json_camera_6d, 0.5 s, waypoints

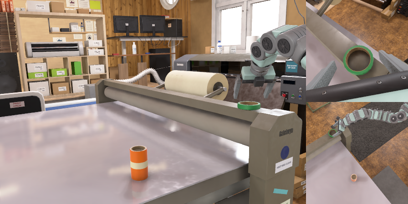R 403 -30 1066, 9 61 79, 100 -2 -10, 110. Base. Camera 458, -3 -98 -19
{"arm": {"position": [0.403, -0.030, 1.066], "rotation": [0.048, -0.791, 0.610, 0.995, -0.015, -0.098], "gripper": 0.110}, "base": [0.000, 0.000, 0.000]}

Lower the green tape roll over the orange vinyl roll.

{"arm": {"position": [0.405, 0.003, 1.097], "rotation": [0.050, -0.796, 0.603, 0.995, -0.012, -0.098], "gripper": 0.110}, "base": [0.000, 0.000, 0.000]}
